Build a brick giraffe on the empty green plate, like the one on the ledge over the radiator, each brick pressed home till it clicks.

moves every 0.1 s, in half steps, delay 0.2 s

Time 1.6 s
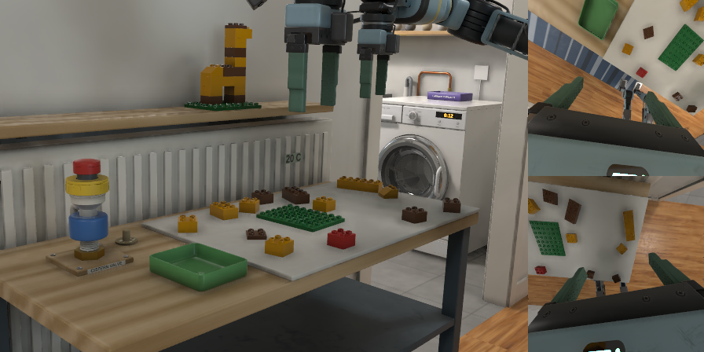C512 R558523569501600500542500591110e620480612 L518519458500600501542499591110e554464390

hold
B500501500
B500503501
B501506502
B501510504
B502513505
B502516506
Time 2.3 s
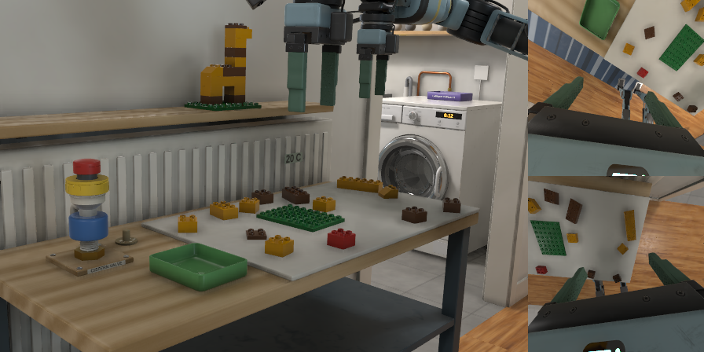C512 R557523567501600500542500591110e618480609 L518519456500600501542499591110e553464387

B502518506
B502521507
B503524508
B503526510
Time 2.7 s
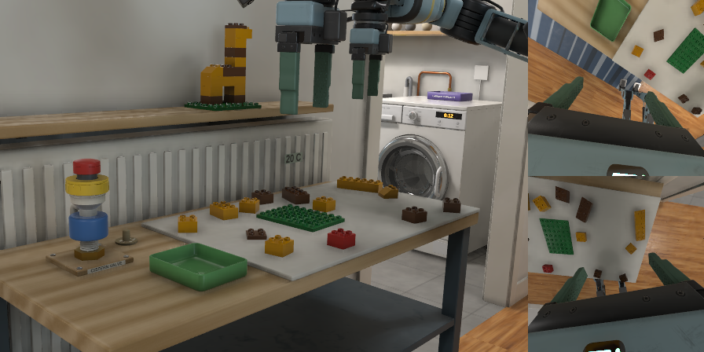C512 R552523560501600500540500592110e614480604 L515519449500600501541499591110e551464381

B503528511
B503531511
B504533511
B504534512
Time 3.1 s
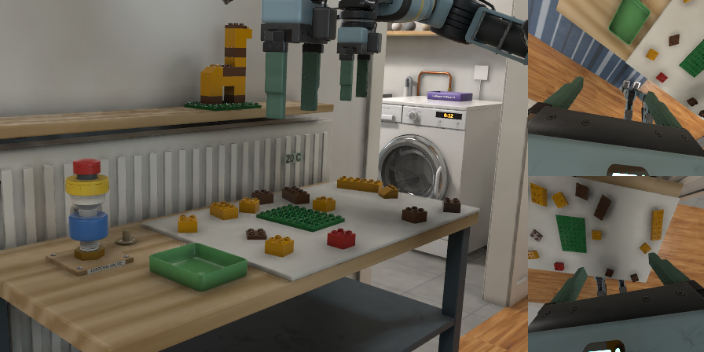C512 R543523546501600500537500593110e602480590 L509519433500600501537499593110e548464365

B504535513
B504537513
B504538513
B504539514
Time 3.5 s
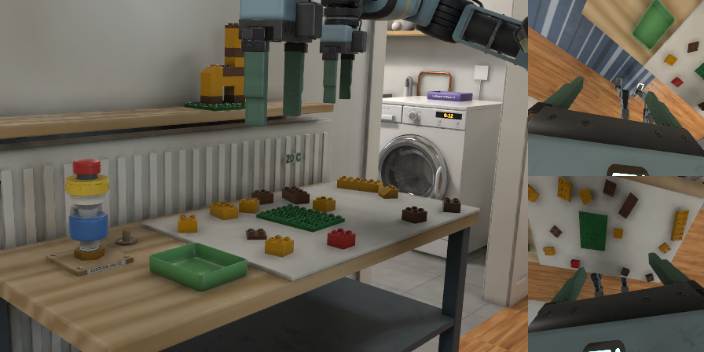C512 R533523528501600500534500594110e589480574 L503519414500600501534499594110e544464347

B504539514
B505539514
B505539514
B504539514
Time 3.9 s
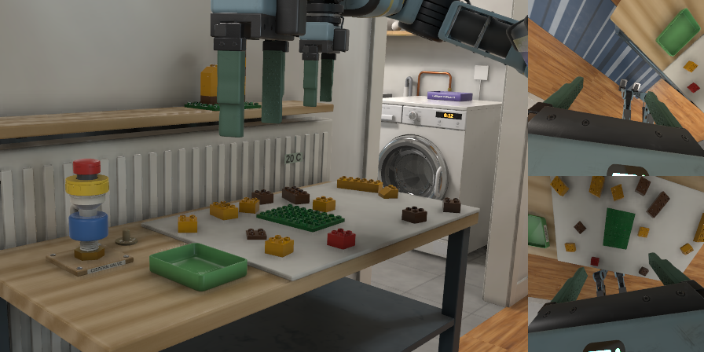C512 R522523508501600500530500596110e577480556 L498519393500600501530499595110e541464328

B504538514
B504537514
B504536513
B504535512
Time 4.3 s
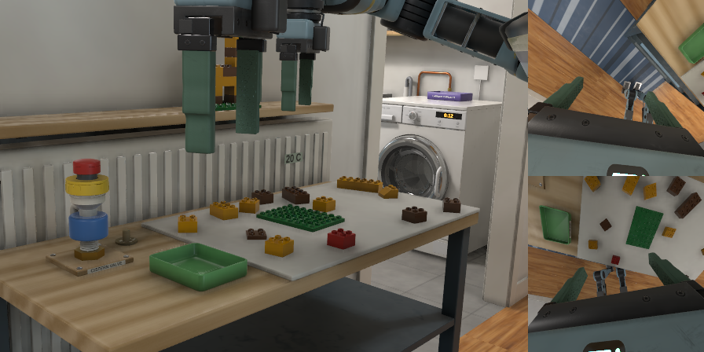C512 R513523490501600500526500597110e568480543 L493519374500600501526499596110e540464313

B504534512
B503532511
B503530511
B503528510
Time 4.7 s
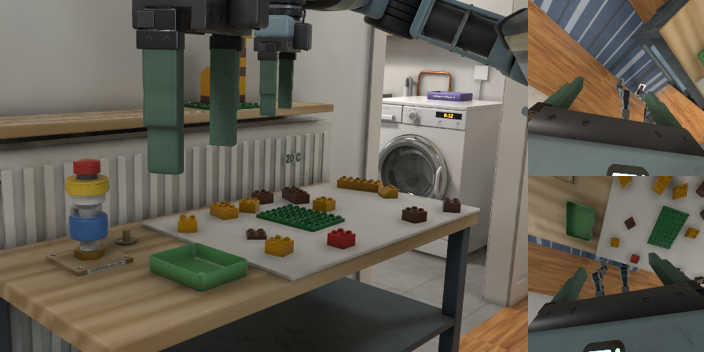C512 R504523469501600500522500598110e555480522 L489519352500600501522499598110e538464291

B503525509
B503522508
B503520507
B502518506
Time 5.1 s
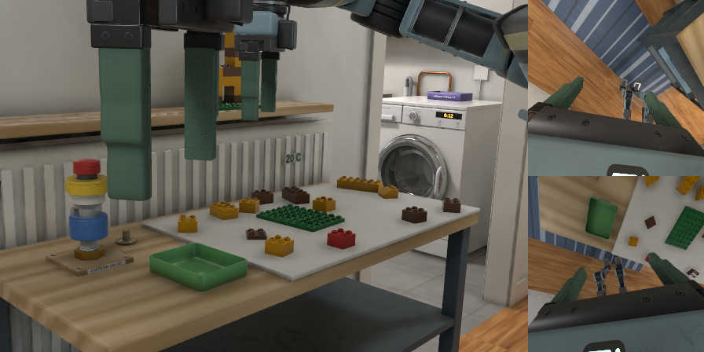C512 R499523454501600500519500598110e548480509 L487519337500600501519499598110e538464278

B501515505
B501511504
B501508503
B501505502
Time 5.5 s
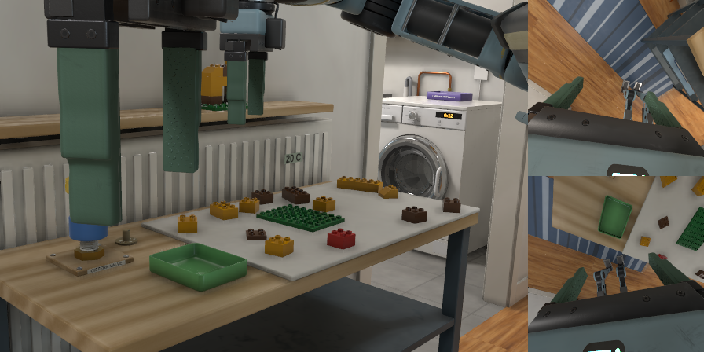C512 R495523445501600500517500599110e545480502 L486519327500600501518499598110e538464270

hold
hold
hold
hold
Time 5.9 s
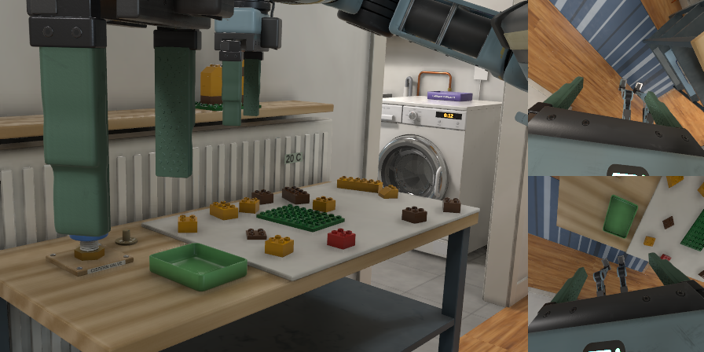C512 R494523443501600500517500599110e544480500 L485519325500600501517499599110e538464269

hold
R512506513500504500460
R527514527500508500460
R543522543500512500460
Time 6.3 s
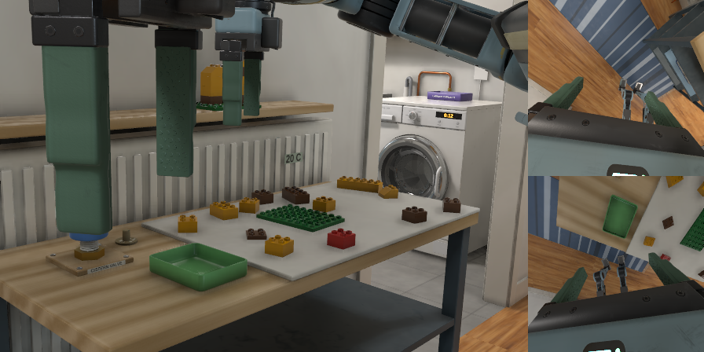C512 R495523443501600500517500599110e544480500 L486519325500600501517499599110e538464269

R553526554500516500460
R562530565500518500472
R568534569500520500500
R571536572500522500500e583522559
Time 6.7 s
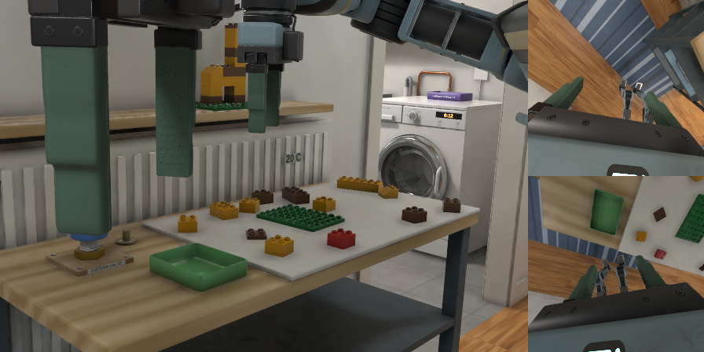C512 R505528453500600500527500596054e555485513 L486519325500600501517499599110e538464269

R571534572500522500500
R569534571500520500500
R569536571500520498500
R569536571500520498500
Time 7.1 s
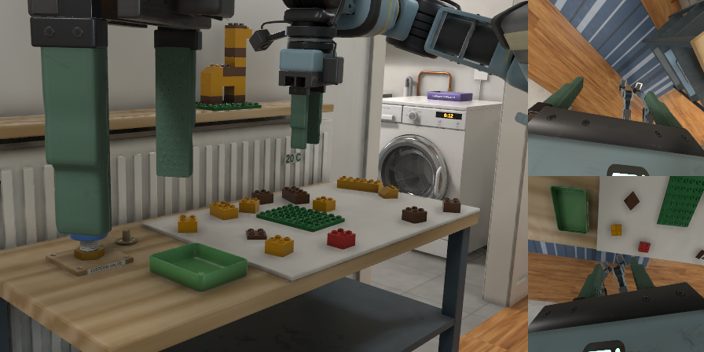C512 R518535467500600500540500591047e570489523 L486519325500600501517499599110e538465269

R569534571500520500500
R571534572500522500500
R571534572500522500500
R569534571502520498500
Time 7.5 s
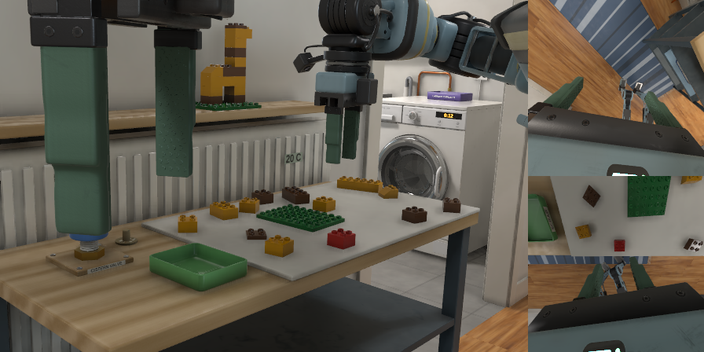C512 R533542482500600500554500584047e592498531 L486519325500600501517499599110e538464269

R569534571502520498500
R569536573500520500500
R570536570500520500500e609538471
R570534570502520500500
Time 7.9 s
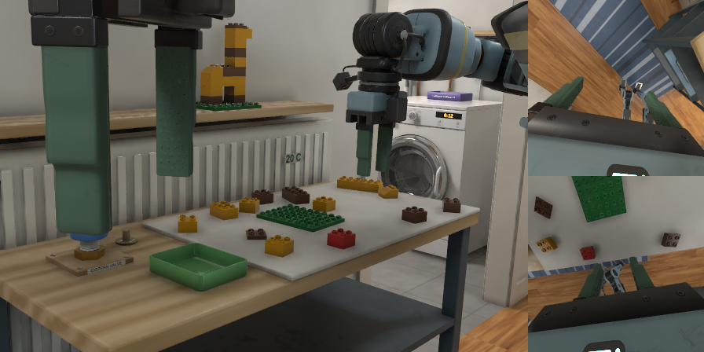C512 R551551500500600500568500573047e623507531 L486519325500600501517499599110e538464269

R566534569502520500500
R559538562500520500500
R550538551500516500500e559516467
R532534533502510500500e536514478
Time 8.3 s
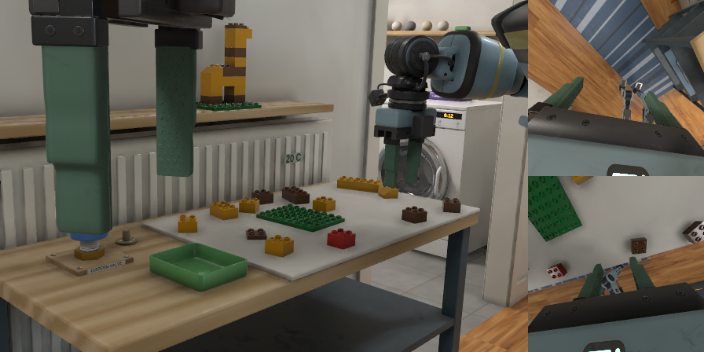C512 R566559515500600500579500562047e644513523 L486519325500600501517499599110e538464269

R516528518502506500500
R505518507
hold
hold
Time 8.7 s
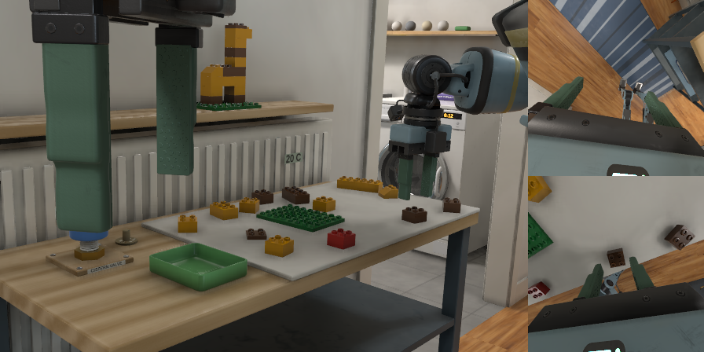C512 R572566522500600500583500556047e649515520 L486519325500600501517499599110e538464269

hold
R500514496
R499528492
R499532494498500500500
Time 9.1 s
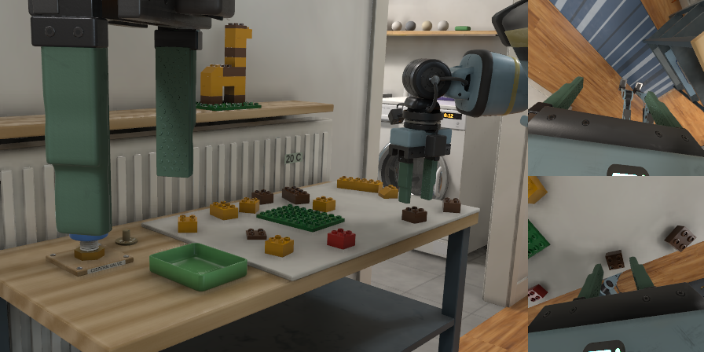C512 R572566522500600500583500556047e649515520 L486519325500600501517499599110e538464269

R500526498
R500516500
hold
hold
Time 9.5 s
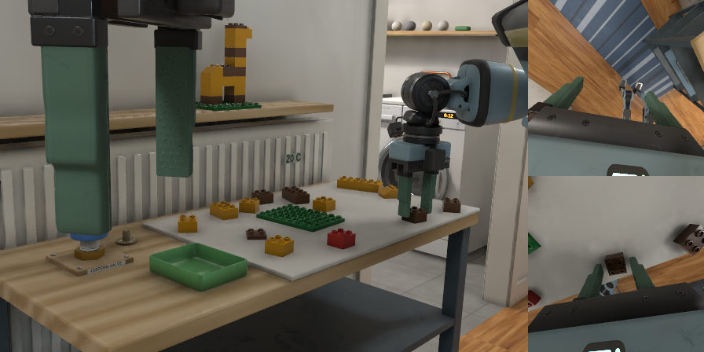C512 R572573521500600500583500556047e649514520 L486519325500600501517499599110e538464269

hold
R500500500500500500460
R500500500500500500460
R500500500500500500461
hold
